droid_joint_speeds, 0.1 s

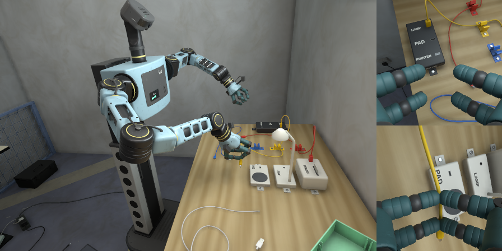R joints 68 43 -89 110 -131 55 -102, 514 -64 91, 45 32 -83, 89 -11 45, 0, tips 19 -6 109, 19 6 109, -19 6 109, -19 -6 109. L joints 71 99 -87 133 53 -41 134, 462 346 170, 67 -9 -74, -13 -99 1, 27, tips 19 22 109, 19 -22 109, -19 -22 109, -19 22 109. Torso joints 735. Base. Camera 645 -829 617, -39 82 -43, 92 38 -11

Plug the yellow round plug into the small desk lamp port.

[-0.24, 0.00, 0.17, -0.28, 0.05, -0.91, -0.02, 1.00, 0.000, 0.006, -0.012, 0.000, 0.000, 0.000, 0.000, -0.010, -0.010, 0.000, 0.000, 0.000, 0.00, 0.00, 0.00, 0.00, 0.00, 0.00, 0.00, 0.75, 0.000, 0.000, 0.000, 0.000, 0.000, 0.000, 0.000, 0.000, 0.000, 0.000, 0.000, 0.000, 0.000, 0.000, 0.000, 0.00]
